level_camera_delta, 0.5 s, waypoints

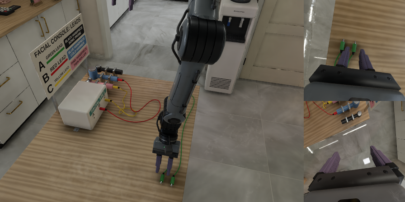R -157 430 1235, -13 99 -5, -89 -10 44, 94. L 47 776 458, -11 89 -45, -97 1 25, 32. Base. Camera 816, 0 67 74, 100 0 0

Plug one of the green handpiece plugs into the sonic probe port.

R500500500 L498522491 B500500500
